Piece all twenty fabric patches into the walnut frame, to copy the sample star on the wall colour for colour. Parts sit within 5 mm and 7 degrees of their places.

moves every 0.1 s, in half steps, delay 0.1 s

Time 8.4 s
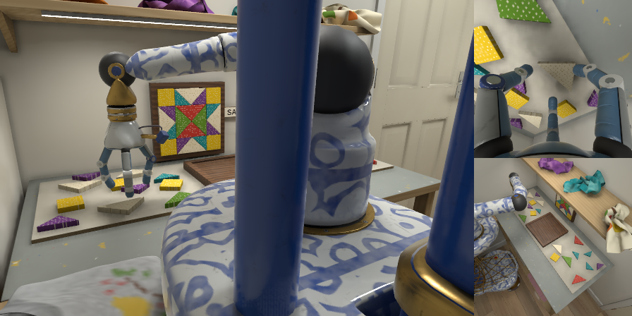C517 R439572420500600499434500425073t500456647i538522647m462522647e519497430

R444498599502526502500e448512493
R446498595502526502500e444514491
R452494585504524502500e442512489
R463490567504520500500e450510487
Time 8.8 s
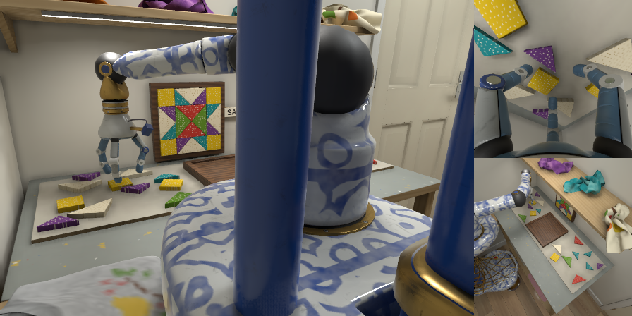C517 R427572441500600499420499439073t500456647i538522647m462522647e508500429

R475494543502512500500e464506489
R485502524502506502500
R494504510
R498504504
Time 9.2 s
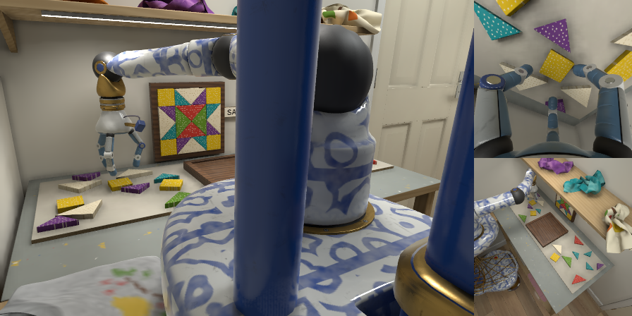C517 R422572449500600499416500446073t500456647i538522647m462522647e500502426

hold
hold
hold
hold
R502516492
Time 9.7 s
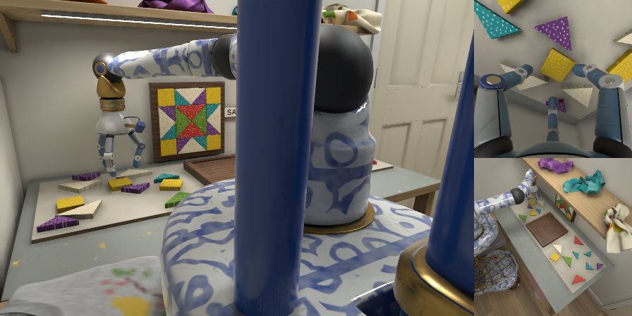C517 R422572450500600500416500446073t500456647i538522647m462522647e500502426

R502530486
R502526490
R500514496
R500516498
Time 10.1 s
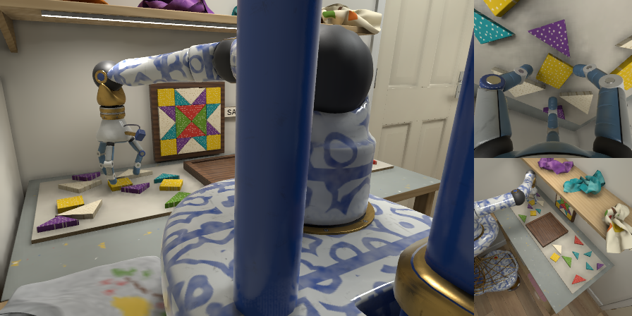C517 R422577448500600500416500446073t500456647i538522647m462522647e500504427

R500522500
R500516500
hold
hold
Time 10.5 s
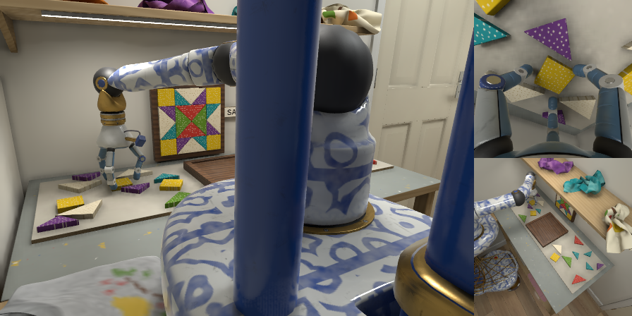C517 R422581448500600500416500446073t500456647i538522647m462522647e500505427

hold
R502502500
R502506500
R500508500
R498508500
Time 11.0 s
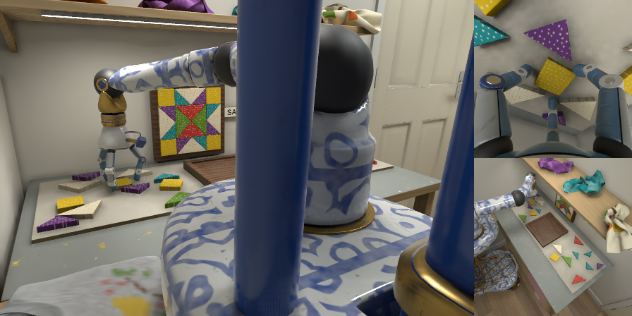C517 R422582448500600500416500446073t500456647i538522647m462522647e500506427

R500508500
R500508500
R500500500
hold
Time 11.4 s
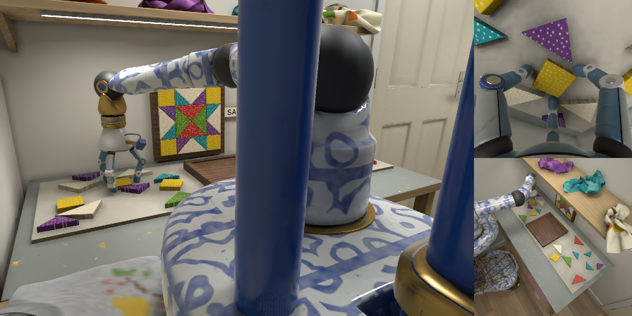C517 R422583448499600500416499446073t500456647i538522646m462522647e500506427

hold
Ri500501500
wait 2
R500496500
R500494500
hold
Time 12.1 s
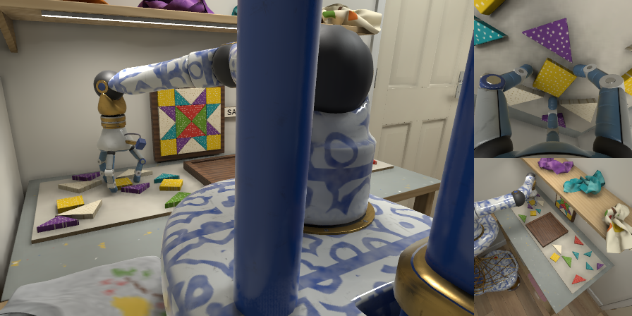C517 R422582448500600500416500446073t500455647i538522647m462522647e500506427

hold
hold
Rt500506500i495497500m505497500
Rt500512500i490494500m510495500
Rt500513500i490494500m511494500
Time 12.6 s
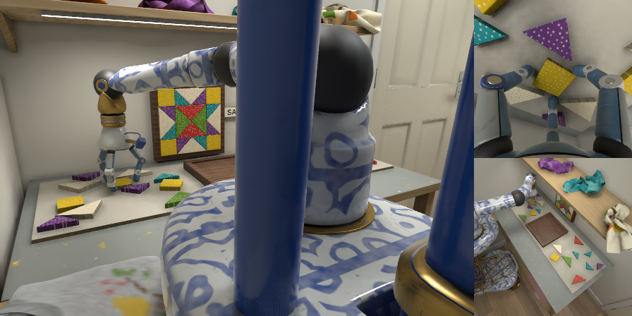C517 R422582448500600500416500446068t500459647i536521647m464521647e500506427

Rt500513500i490494500m511494500
Rt500503499i496498499m504498499
Rt500503498i495497498m506497498
R500492500500500498500
R500474500t500504498i494497498m506497498
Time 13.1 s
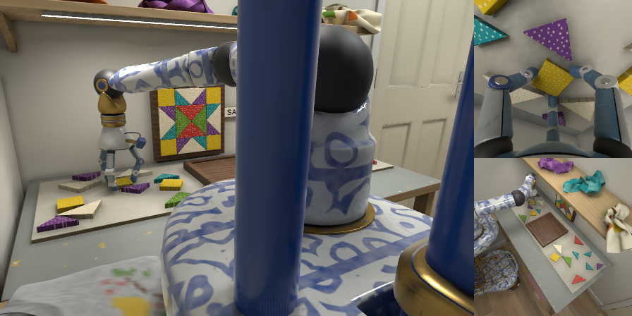C517 R422582448499600500416500446059t500464648i533519647m467519648e500506427

R508458504500502500500i494498499
R524450515
R543458529e538480511
R563474543e556488513
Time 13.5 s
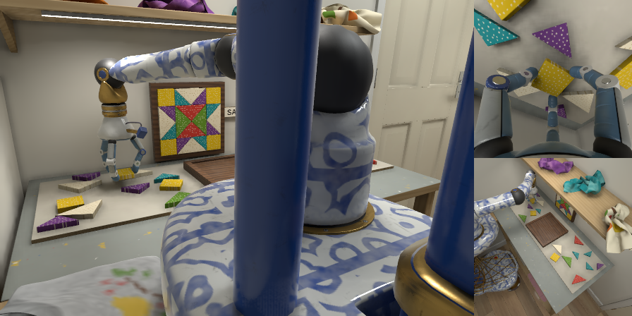C517 R424574449500600500415500447059t500465647i533519647m467519647e502501427

R577490552498502500500e564492513
R589496558e566498513
R593498562500502498500e566500509
R597500564e568500505
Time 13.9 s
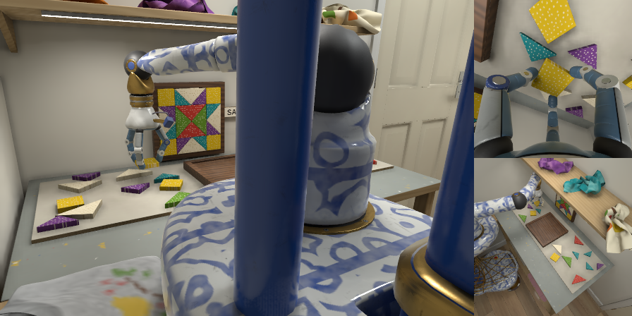C517 R440571460500600500415499447059t500465647i533519647m467519647e516499430

R595500562e562500503
R595500562500502500500e558504501
R587500558
R573502550500502498500
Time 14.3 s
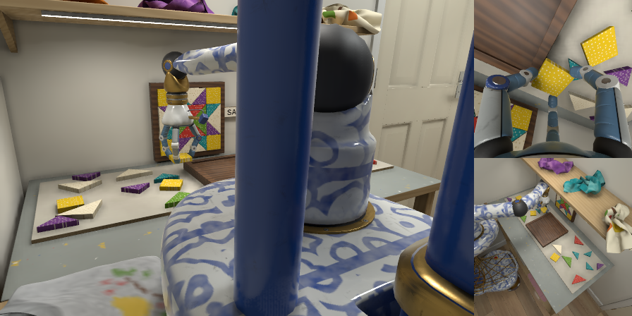C517 R461571474500600500414500448059t500465647i533519647m467519647e530499431

R553504535
R532506521
R516506510
Rm506498498
